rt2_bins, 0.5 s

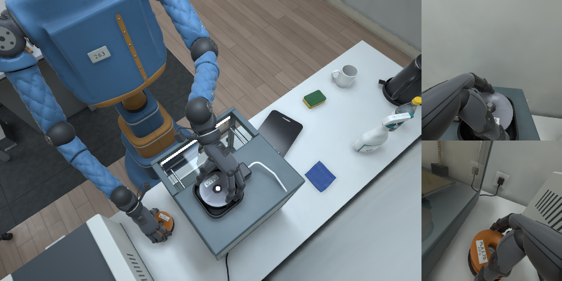R 589 -212 839, 8 28 -96, 98 -18 3, 93, tips 16 -9 123, 28 99 125, 6 102 125, -17 97 121. L 703 -15 1212, 32 -53 -79, -90 -42 -9, 87, tips 17 8 123, 27 -89 126, 6 -103 125, -17 -98 121. Camera 873 -130 1924, -38 24 -89, 60 80 -4

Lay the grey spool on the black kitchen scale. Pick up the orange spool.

0 128 128 161 128 128 128 47 128 130 128 128 127 128 128 127 128 128 126 128 128 128 162 128 128 128 63 128 128 128 128 127 128 128 128 128 128 128 128
